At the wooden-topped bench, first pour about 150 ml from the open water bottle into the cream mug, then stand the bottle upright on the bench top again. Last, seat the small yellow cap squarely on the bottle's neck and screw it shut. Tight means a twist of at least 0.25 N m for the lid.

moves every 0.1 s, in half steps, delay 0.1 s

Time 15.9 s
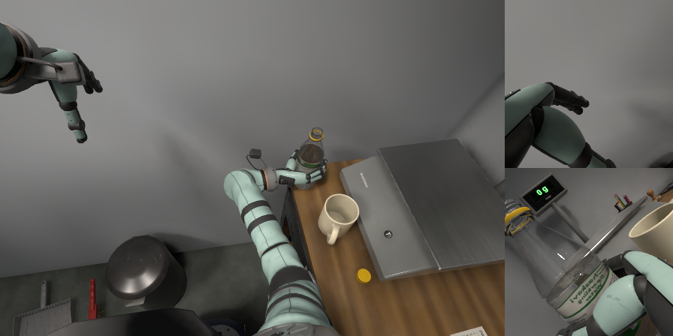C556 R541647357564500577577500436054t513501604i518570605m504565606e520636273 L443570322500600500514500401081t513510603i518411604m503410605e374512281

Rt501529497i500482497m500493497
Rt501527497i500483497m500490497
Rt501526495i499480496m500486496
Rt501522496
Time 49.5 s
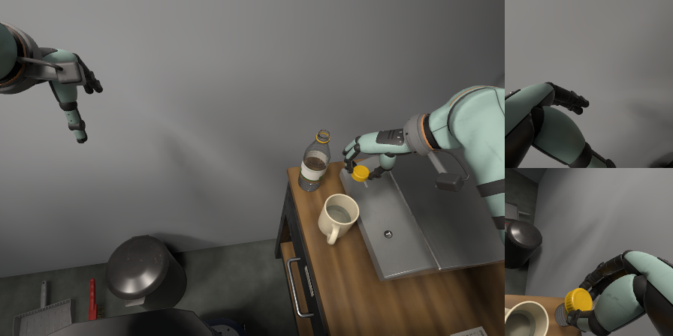C556 R552608324500600499412500547023t513520604i518557605m503555605e583586244 L443570322500600500514500401081t513510603i518411604m503410605e374512281

R464490588502468499500e472488615
R466498581503470501500
R467500571503474501500
R473504558503478501500
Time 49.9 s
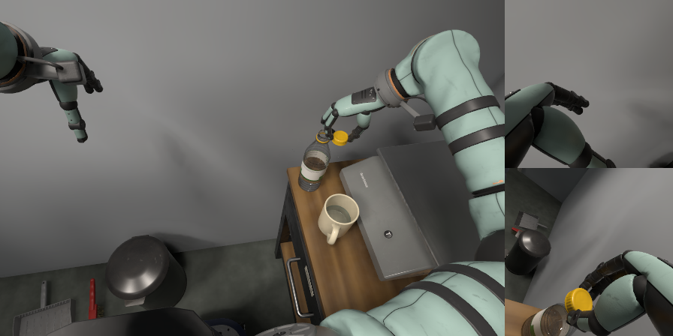C556 R545606343500600499403500524023t513520604i518557605m503555605e578581269 L443570323500600500514500401081t513510603i518411604m503410605e374512281

R478510543502480499500
R485518524502484499500
R491520508502488499500
R496512500
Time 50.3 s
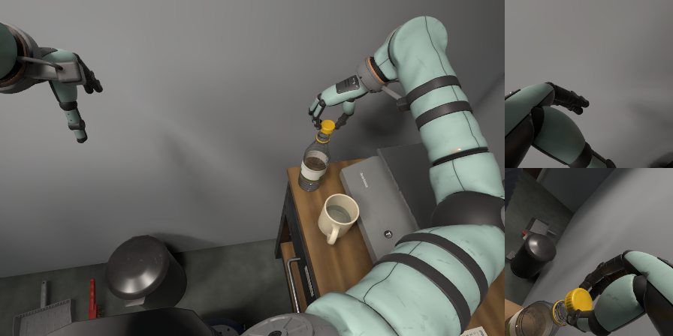C556 R542610352500600500400500509023t513520604i518557605m503555605e570584283 L443570323500600500514500401081t513510603i518411604m503410605e374512281

R498502497
hold
hold
R491504501500500486500
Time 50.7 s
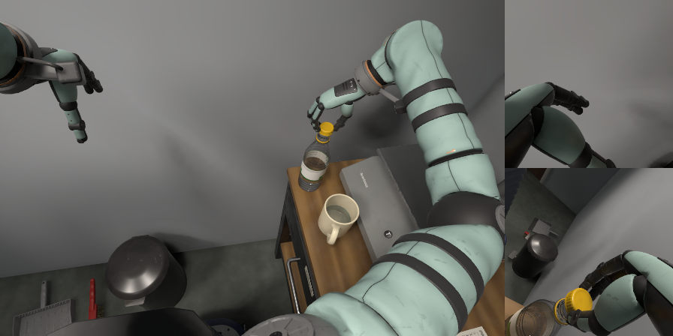C556 R542611352500600500400500509023t513520604i518557605m503555605e570584283 L443570322500600500514500401081t513510603i518411604m503410605e374512281

R486512504499500472500
R486512504497500466500
R488508500498500468500
R496502498499500479500
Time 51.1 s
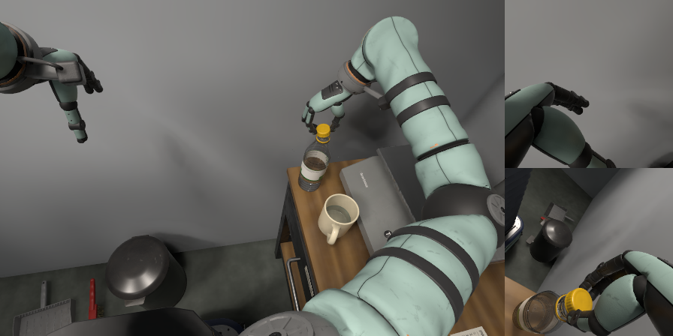C556 R540614353520598498402520508023t513520604i518557605m503555605e569583285 L443570323500600500514500401081t513510603i518411604m503410605e374512281

R504498495
R507498496
R507498496501500502500
R505498497502500511500
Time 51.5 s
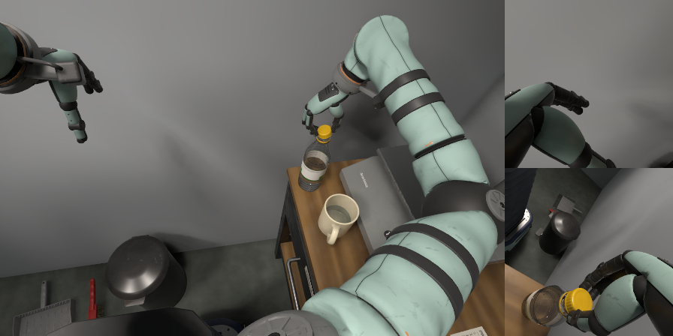C556 R541614353526597498404526508023t513520604i518557605m503555605e569582286 L443570322500600500514500401081t513510603i518411604m503410605e374512281

R503498498502500518500
R503498498502500522500
R503500498501500523500
R502500496501500521500
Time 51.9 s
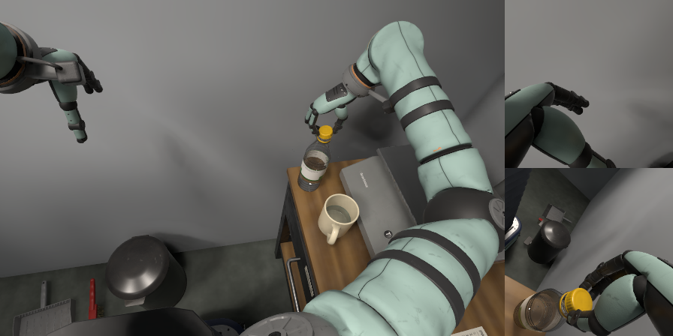C556 R542615353512599499401512509023t513520604i518557605m503555605e569584284 L443570323500600500514500401081t513510603i518411604m503410605e374512281

R501500497502500518500
R498500497500500512500
R495498496502500506500
hold
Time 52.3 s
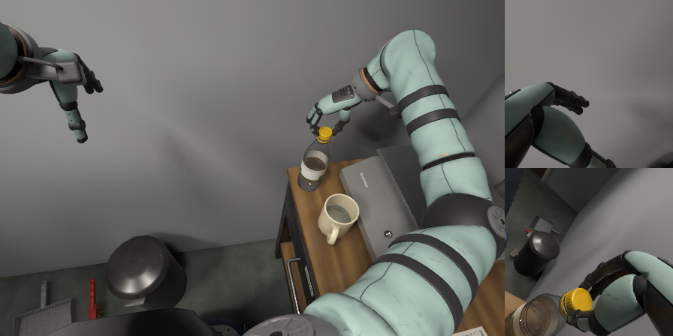C556 R542615353500600500400500509023t513520604i518557605m503555605e570586283 L443570323500600500514500401081t513510603i518411604m503410605e374512281

hold
hold
R499498498t505531487i499479492m501489496
R499502498t505532487i499478492
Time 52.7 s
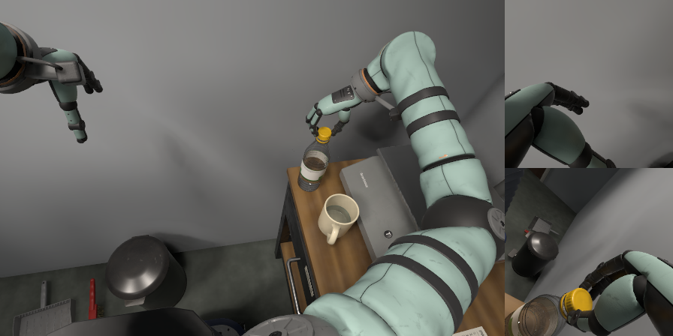C556 R542616353500600500400500509023t513520604i518557605m503555605e570586283 L443570323500600500514500401081t513510603i518411604m503410605e374512281

R498504497500512500500
R498504497500532500500
R498504497500552500500
R499504498500570500500
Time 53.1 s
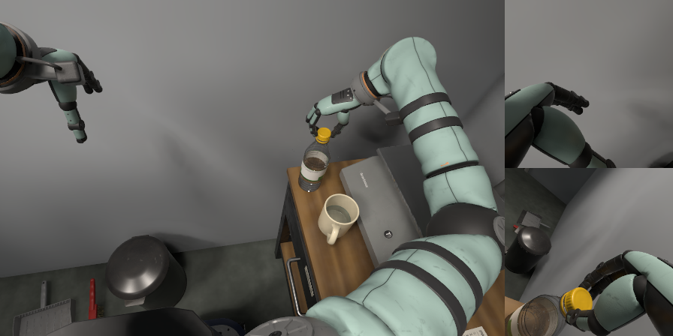C556 R541616353500600500403500525023t514520604i518557605m504555605e571587280 L443570322500600500514500401081t513510603i518411604m503410605e374512281

R500504500500580500500
R499504498500582500500
R499504498500584500500
R497504499500584500500
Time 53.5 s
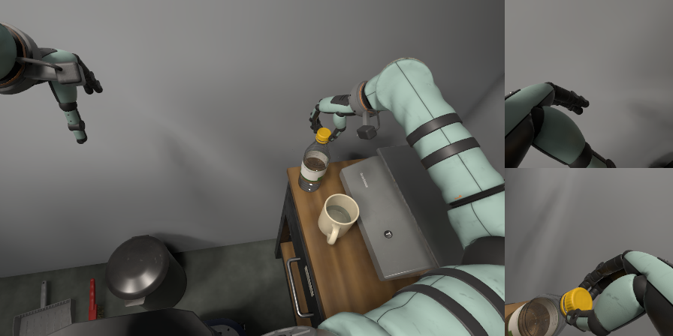C556 R542616353500600500433500575023t514520604i518557605m504555605e577586269 L443570322500600500514500401081t513510603i518411604m503410605e374512281

R497506499500582500500
R497506499500582500500
R499504498500584500500
R499504498500584500500
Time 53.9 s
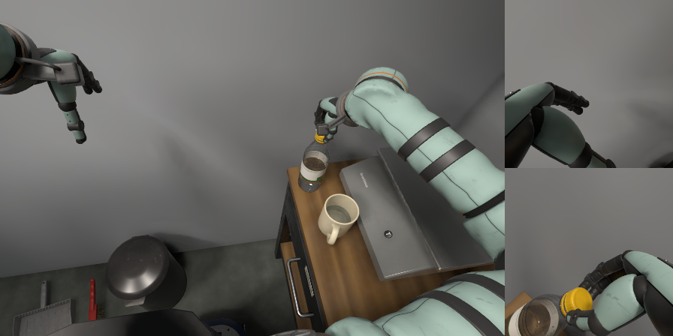C556 R541616353500600499489501599023t514520604i518557605m504555605e580578265 L443570322500600500514500401081t513510603i518411604m503410605e374512281

R499506498500584500500
R499504498500584500500
R499504498500584500500
R498504501500584500500
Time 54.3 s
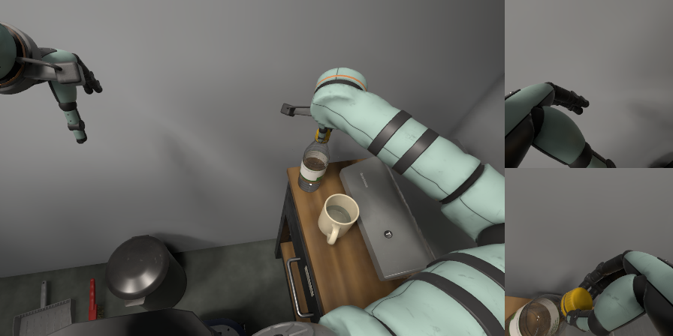C556 R542617353499600500550501587023t514520604i518557605m504555605e578576272 L443570322500600500514500401081t513510603i518411604m503410605e374512281

R498504501500584500500
R499504498499584498500
R499504498499574498500
R489496505503560501500
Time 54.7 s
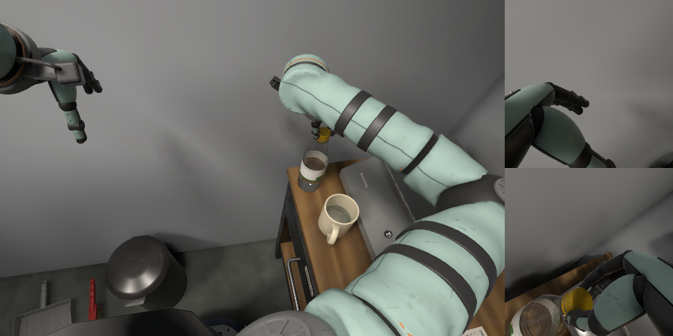C556 R542617353499600500593501536023t514520604i518557605m504555605e569575287 L443570322500600500514500401081t513510603i518411604m503410605e374512281

R494500502500542500500
R506506494499520498500
R507504493499506498500
R501504494
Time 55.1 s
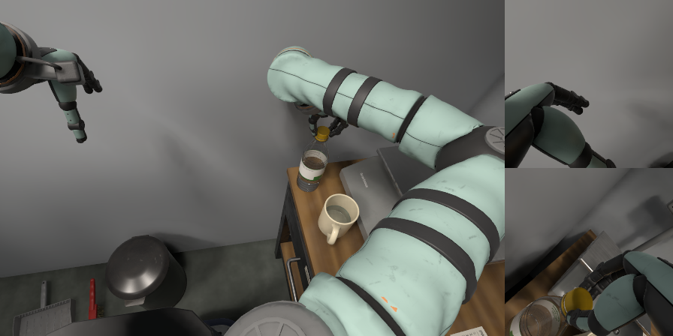C556 R542617353500600501598500518023t514520604i518557605m504555605e566563292 L443570322500600500514500401081t513510603i518411604m503410605e374512281

hold
hold
R497492499498494501500e501474497
R496480498498486501500
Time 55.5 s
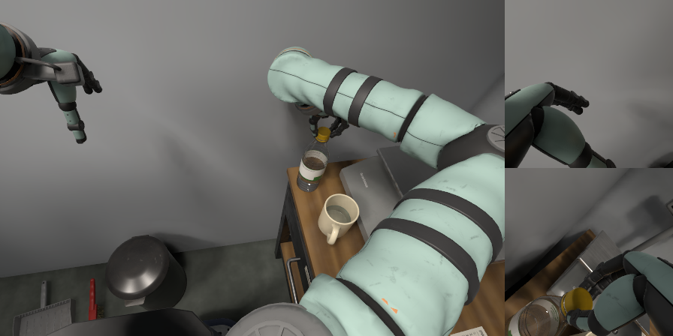C556 R542617353500600500598500518023t514520604i518557605m504555605e566563292 L443570322500600500514500401081t513510603i518411604m503410605e374512281

R491472497500476500500
R481472493502470499500 L497498495501500497500
R471480492502464499500 L494506499502500492500
R464484492500458500500 L492518505502502484500
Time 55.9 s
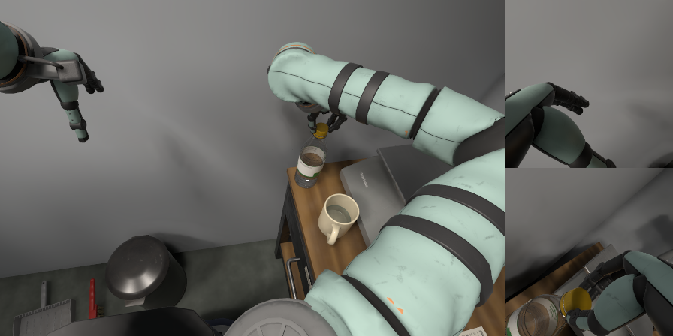C556 R539613353500600500593500537023t514520605i518557605m504555605e567558290 L443570323501600500514500401081t513510603i518411604m503410605e374512281

R460486493500454500500 L488532515501504476500
R458488494500452500500t502532486 L486540519501504468500
R458490494501450502500 L487544520501504464500
R460490493501450502500 L487546520502504463500
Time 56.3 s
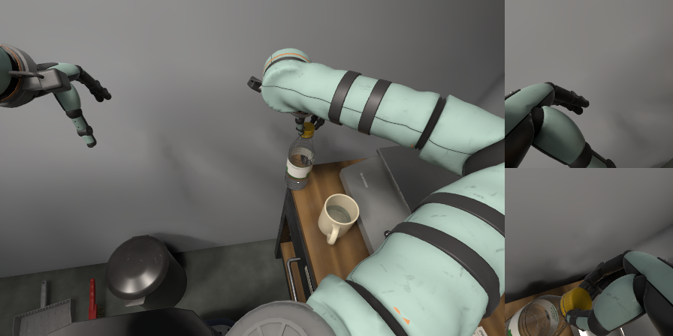C556 R531611352500600500574500567023t514520604i518557605m504555605e569559287 L442578327521598500511498401081t513510603i518411604m503410605e365521284

R462490489500452500500 L487548520502504463500
R462490489500452500500 L487550520501504461500
R465492489500452500500 L487548520501504461500
R465492489500450500500 L487550520502502463500
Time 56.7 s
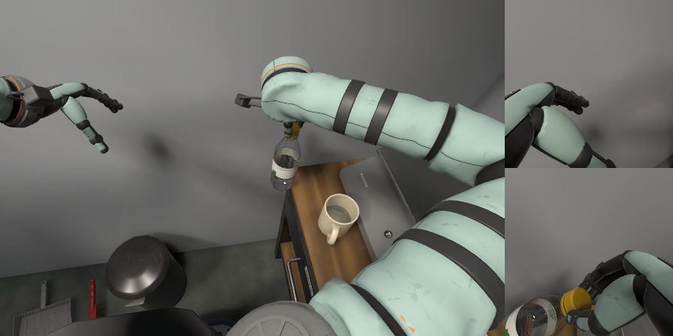C556 R523610350500600501545499590023t513521604i518557605m504555606e572559284 L440589332548588500507496400081t513510603i518411604m503410605e352538285

R466494488498450501500 L488550522502502463500
R469494489498452501500 L488550522503504460500
R467492490501452502500 L490550521503504460500
R466494488501452502500 L494552520501504461500
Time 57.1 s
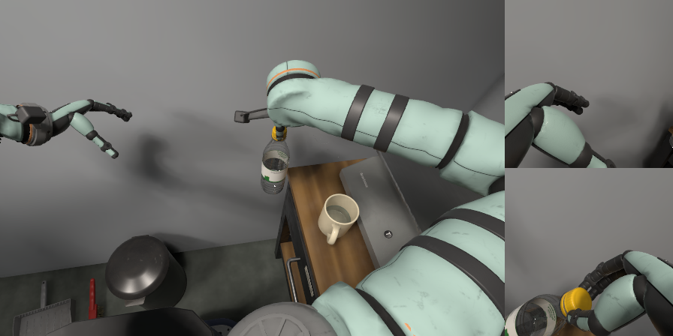C556 R516609349500600500509500600023t513521604i518557605m504555606e574559281 L439600337571571499503495400081t513510603i518411604m503410605e342557283

R468494487500450500500 L504552517502504463500
R469494489500450500500 L514552515504504462500
R469494489500452500500 L525554510503502460500
R469494489500452500500 L537554505501502461500
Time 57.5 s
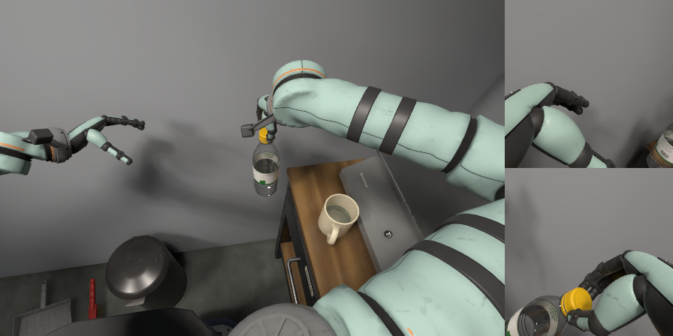C556 R508609347500600500472500596023t513521604i518557605m504555606e575559279 L441611341588548497499497400081t513510603i518411604m503410605e340578280

R469494489500452500500 L549554502502502463500
R469494489500450500500 L557554499502504463500
R466494488500450500500 L560548497502504466500
R466494488501450502500 L561542494502502470500
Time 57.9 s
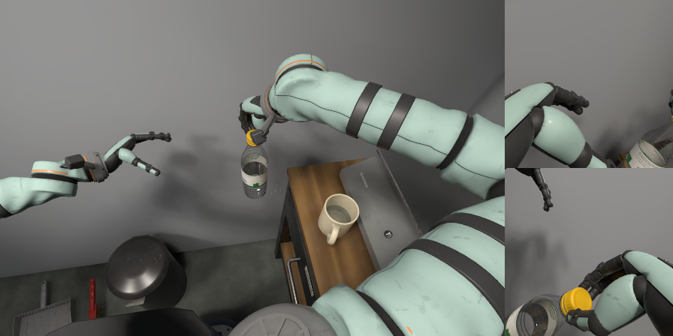C556 R502609345500600500439500579023t513521604i518557605m504555606e574561280 L453623342597522494495498400081t513510603i518411604m503410605e349602277

R468494487500452500500 L553538494501500476500
R468496487500452500500 L544530495500500478500
R467494490500452500500 L534522494501502483500
R470494491500454500500 L526516495500502488500
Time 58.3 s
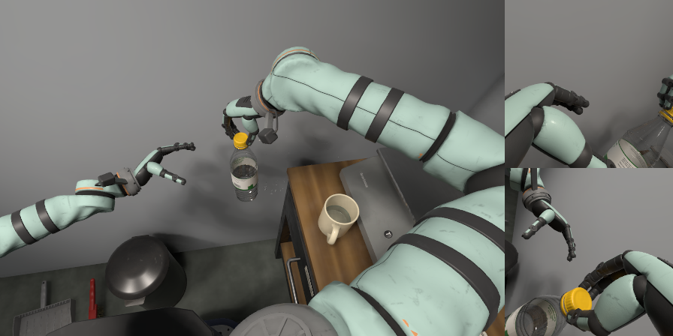C556 R495609343499600500414499551023t513521604i518557605m504555606e572564284 L464630341600504493493500400081t513510603i518411604m503410605e363617275

R472494490500458500500 L512508497
R475494490500464500500
R477494491500468500500 L498496497502498499500
R480494491500472500500
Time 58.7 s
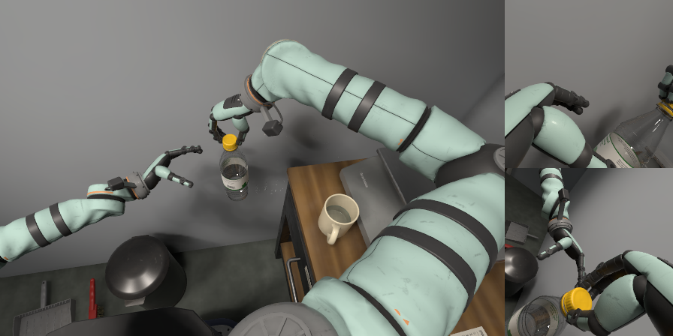C556 R489608341499600500403499523023t513521604i518557605m504555606e568568290 L467632341600500493493500400081t513510603i518411604m503410605e368619274

R483494492500476500500
R485494495500480500500
R488494496500484500500
R492496495500488500500
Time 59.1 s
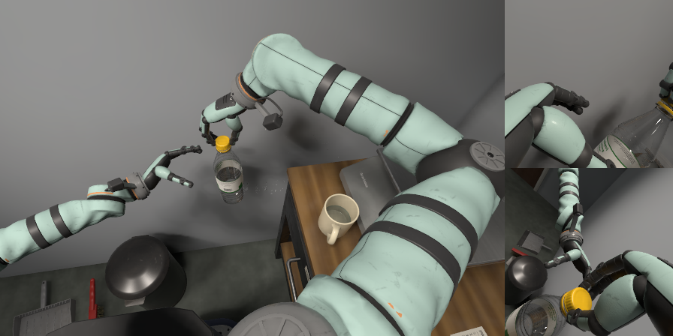C556 R486608340499600499400499506023t513521604i518557605m504556606e564571293 L467632341600500493493500400081t513510603i518411604m503410605e368620274

R494496494
hold
hold
hold
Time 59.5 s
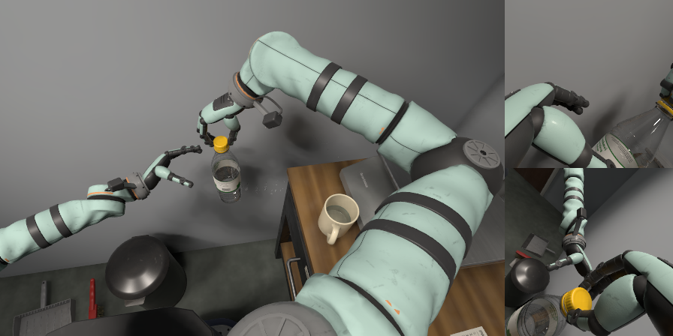C556 R485608340499600499400499502023t513521604i518557605m504556606e563571295 L467632341600500493493500400081t513510603i518411604m503410605e368620274

hold
hold
L498494497
L497494495
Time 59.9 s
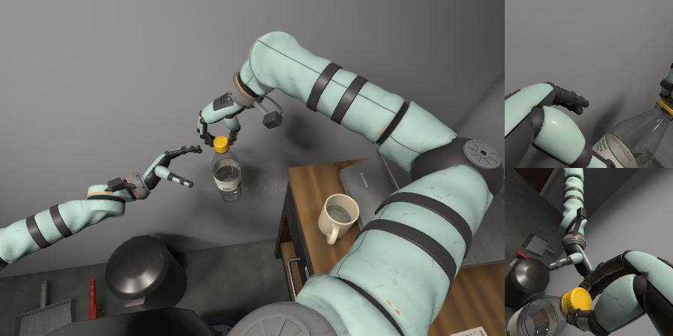C556 R485608340499600499400499502023t513521604i518557605m504556606e563571295 L467632341600500493493500400081t513510603i518411604m503410605e368620274

hold
L498496497
Rt503531488i498477491
L501496497
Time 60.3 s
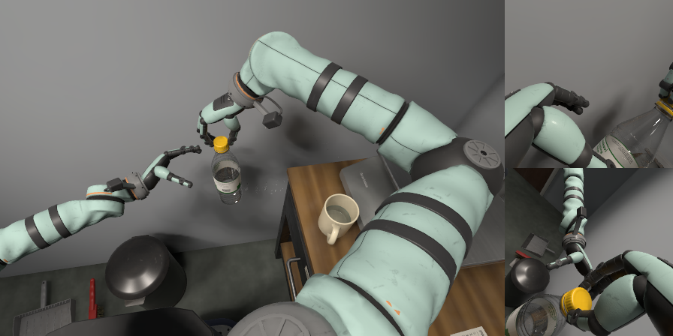C556 R485608340499600499400499502023t513521604i517557605m504555606e563571294 L467632341600500493493500400081t513510603i518411604m503410605e367620274

L511496498
L524496497500502500500
L537498495
L546498494
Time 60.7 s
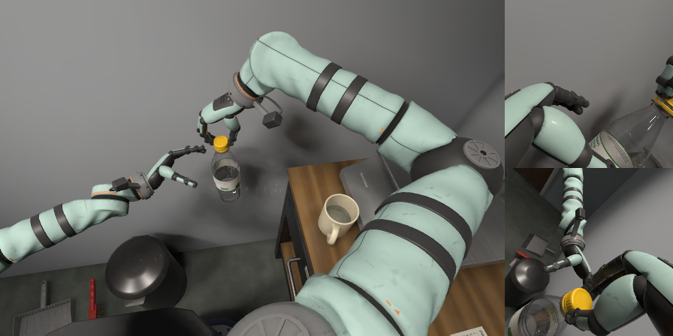C556 R485608340499600499400499502023t515520604i514557605m504555605e563571294 L471632341600500492492500400081t513510603i518411604m503410605e370620274

L551498494
L550498492
Rt500532487 L543498494
L537498495
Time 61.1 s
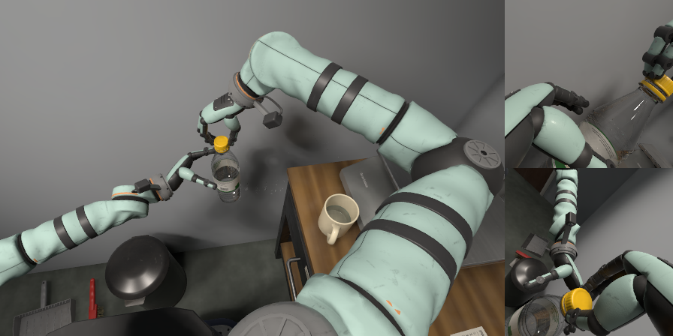C556 R485608340499600499400499502023t515520604i514557605m504555605e563571295 L482632340600500492492500400081t513510603i518411604m503410605e379622275

L531498497
L526498495
L520498494
L514498496
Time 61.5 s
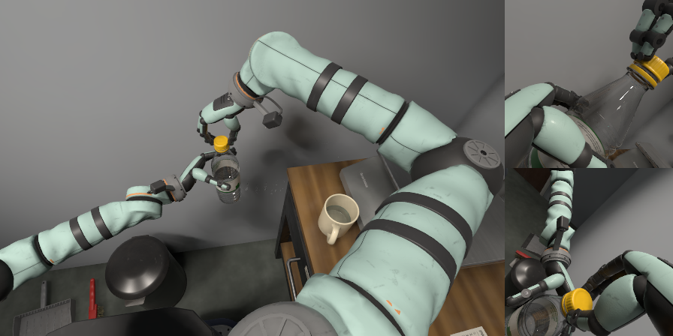C556 R485608340499600499400499502023t513520604i514557605m504555605e563571295 L489632339600500492492500400081t513510603i518411604m503410605e386624275

hold
L501496497
hold
hold
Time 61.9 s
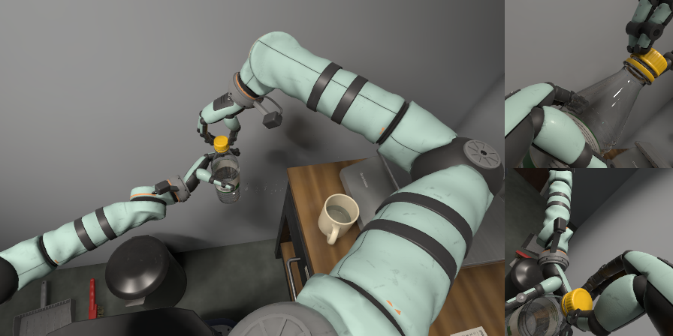C556 R485608340499600499400499502023t513520604i514557605m504555605e563571295 L490633339600500492492500400081t513510603i518411604m503410605e388624275

Rt500532487i503477490 Lt500498501i500502501m500502500
Lt500495501i500505501m500505500
Ri499478491m500489495 Lt500496501m500505500
Rt507530488i493484494 Lt500494500i500505500m500505500
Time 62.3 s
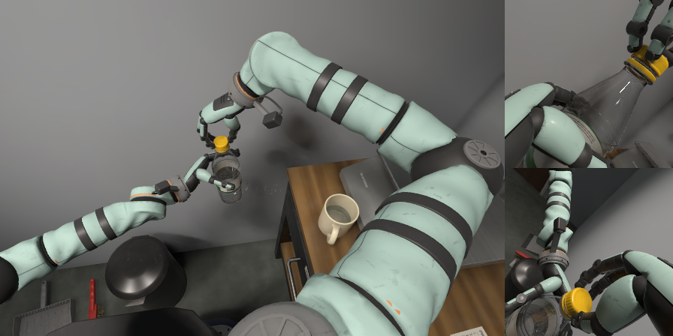C556 R485608340499600499400499502020t504522603i523553604m504556606e563571295 L490633339600500492492500400079t513506604i518416605m503415605e388624275

Rt512530488m500488494 Lt500494500i500505500m500505500
Rt513530488i498481492 Li500505500m500505500
Lt500495500i500505500m500505500
Ri497479492m501490496 Lt500494500i500499500m500505500
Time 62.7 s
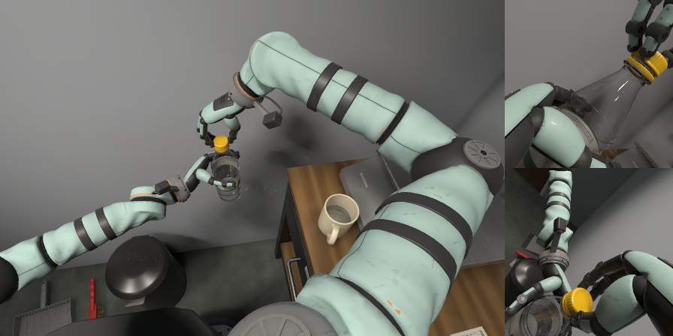C556 R485608340499600499400499502022t510521604i521556605m503555605e563571295 L490633339600500492492500400066t513500604i518422605m504420605e388624275

Lt500494500i500498500m500505500
Lt500494500i500498500m500505500
Lt500495500m500505500
Lt500495500m500505500
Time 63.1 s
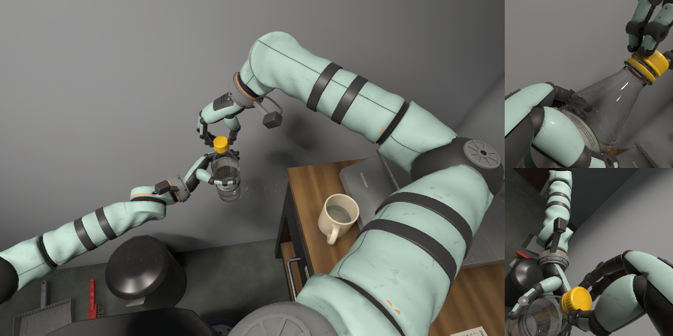C556 R485608340499600499400499502022t512521604i519557605m503555605e563571295 L490633339600500492492500400058t513494604i518420605m504426605e388624275

Lt500495500m500505500
Ri498477491 Lt500496500m500505500
Lt500501500m500505500
Lt500495500i500504501m500501500
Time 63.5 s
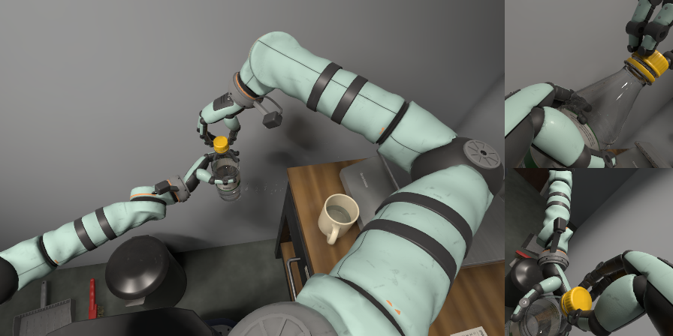C556 R485608340499600499400499502022t512521604i519557605m503555605e563571295 L490633339600500493493500400052t513490604i518420605m504431605e388624275

Lt501481498i500513501m500505499
Lt502469493i499521500m500509498
Lt502468491i499521499m500512497
Lt503468490i499520498m500514497
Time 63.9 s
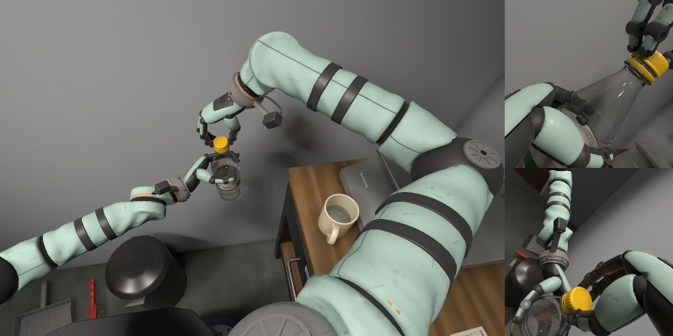C556 R485608340499600499400499502022t512521604i519557605m503555605e563571295 L490633339600500493493500400042t513485604i518428606m504432605e388624275

Li500516498
Lm500513497
Li500512499
Rt506531487
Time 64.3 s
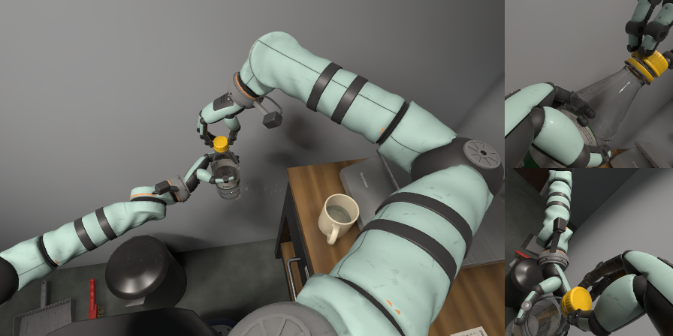C556 R485608340499600499400499502022t512521604i519557605m503555605e563571295 L490633339600500493493500400036t513482604i518433605m503434605e388624275

R498496497
R498496497502502499500
R498496497501522497500
R498496497499546498500
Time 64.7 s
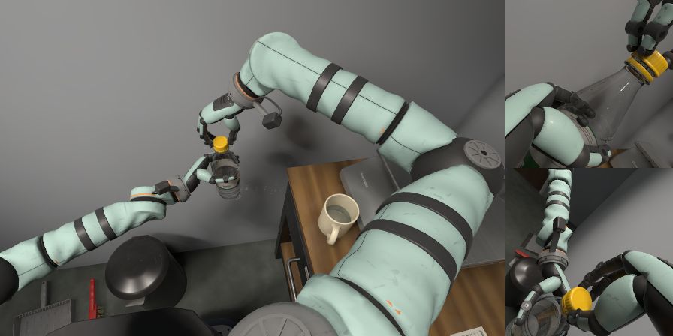C556 R485608340499600500400499505022t513521604i519557605m503555605e563571294 L490633339600500492492500400036t513482604i518433605m503434605e388624275

R498496497500568500500
R498496497500586500500
R498496497500594500500
R496496498500596500500
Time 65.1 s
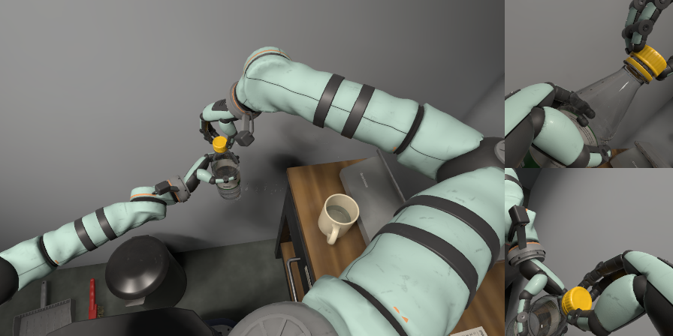C556 R485609340500600499417500556022t513521604i520557605m503555605e567566290 L490633339600500492492500400036t513482604i517433605m503434605e388624275

R497496499499596498500
R497496499499594498500
R497494499502586499500
R499494498502574499500
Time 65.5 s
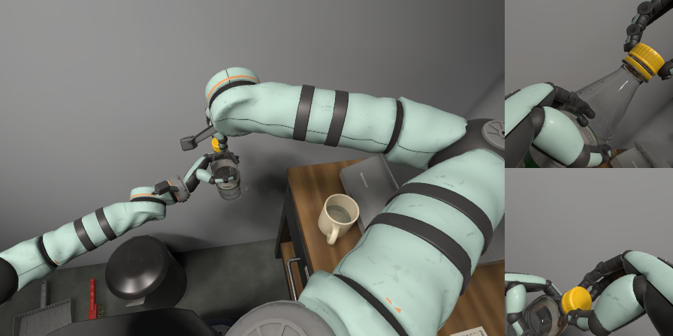C556 R485609340499600499474501596022t513521604i520557605m503555605e564563294 L490633339600500493493500400036t513482604i517433605m503434605e388624275

R499494498501562497500
R498494497499552498500
R498494497499546498500
R499494498499542498500t506531488i497476490
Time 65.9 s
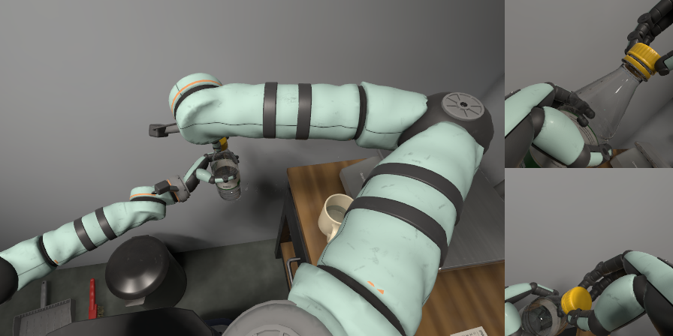C556 R485609341499600500518501598022t513521604i520557605m503555605e556560301 L490633339600500492492500400036t514482604i517432605m503434605e388624275

R499496498499542498500
R498496497499542498500
R498494497500536500500t508532487i502477491m501491497
R498494497500530500500
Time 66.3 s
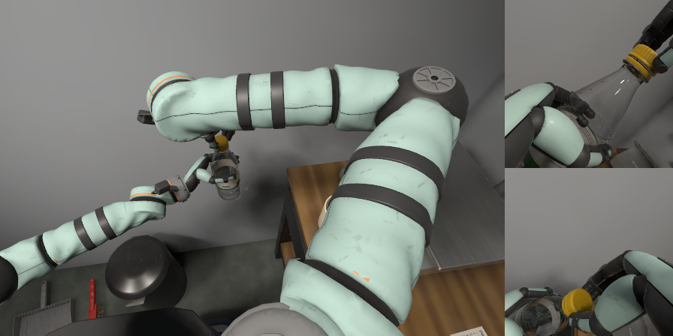C556 R485609341499600500546501589023t510520604i515556605m503555605e548556306 L490633339600500492492500400036t513482604i517432605m503434605e388624275

R499494498499520498500
Rt512533487 Lt501472491m501513496
R498496497500504500500
hold
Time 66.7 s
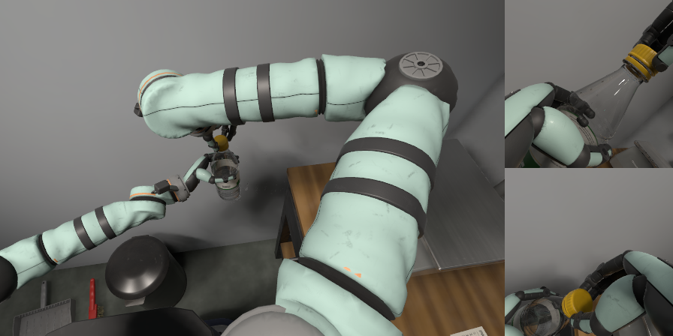C556 R485608341500600500556501583023t509520604i517556605m503555605e545553308 L490633339600500492492500400036t514482604i517432605m504434605e388623275

L499496498500498500500
R499494498
R499494498500504500500t514533486 L498496497
R498496497500516500500
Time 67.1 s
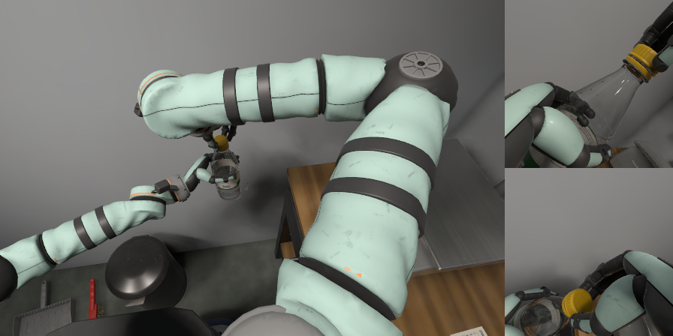C556 R485608341500600500556500583023t509520604i517556605m503555605e545552308 L490633339600500492492500400036t513482604i517432605m504434605e388623275

R498496497498526501500e472462508
R498494497498522501500
Re488478500
R499496498
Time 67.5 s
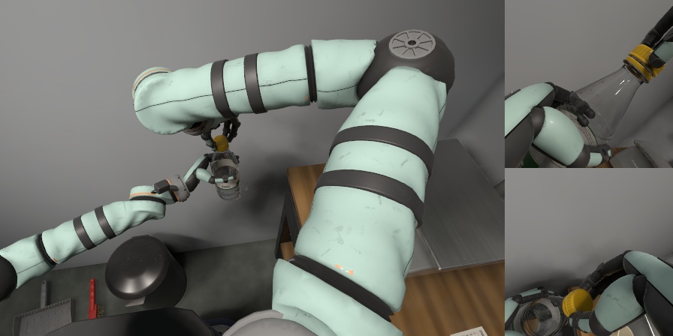C556 R485608341499600499567501575023t511520604i517556605m503555605e541547309 L490633339600500492492499400036t513482604i517432605m504434605e388623275

hold
hold
hold
R497496495499514498500t513534486m500490496e466444498
